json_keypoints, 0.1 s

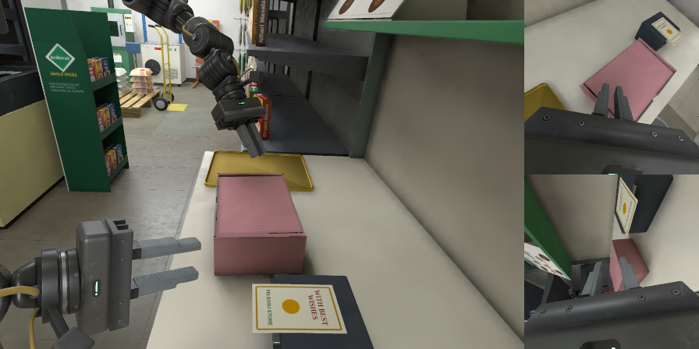R 497 -54 130, 77 61 -20, -4 -28 -96, 30. L 546 279 152, 51 -49 -70, -69 -73 0, 11. Base. Camera 603 -347 405, -6 89 -44, 99 10 6
{"right": {"points": [404.9, -127.1, 154.9, 497.8, -47.2, 154.2, 496.0, -61.0, 106.5]}, "left": {"points": [484.1, 337.9, 236.8, 535.3, 268.1, 152.3, 556.5, 290.5, 152.2]}, "base": [0.0, 0.0, 0.000]}

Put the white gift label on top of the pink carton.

{"right": {"points": [415.1, -138.1, 138.4, 516.5, -69.2, 140.3, 510.9, -77.5, 91.7]}, "left": {"points": [484.5, 338.0, 236.6, 535.6, 268.2, 152.1, 556.8, 290.7, 152.0]}, "base": [-0.1, 0.0, 0.000]}
